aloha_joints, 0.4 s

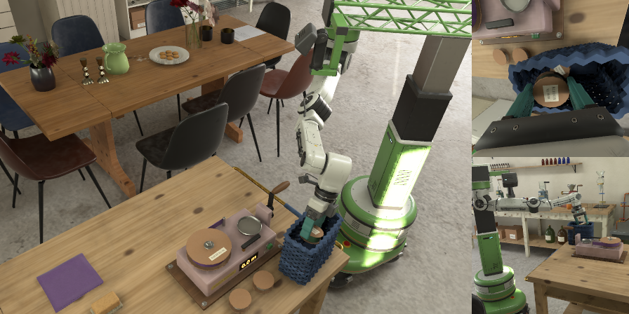R joints -67 79 -45 29 -145 86 125, 467 734 1030, 18 23 -96, -59 -75 -29, 65. Torso joints 467. Camera 712 1565 1966, 0 -78 -63, -100 -4 5
[-1.174, 1.383, -0.780, 0.504, -2.538, 1.506, 2.178, 0.70, 0.467]

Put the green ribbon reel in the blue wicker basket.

[-1.196, 1.333, -0.856, 0.395, -2.483, 1.353, 2.168, 0.66, 0.467]
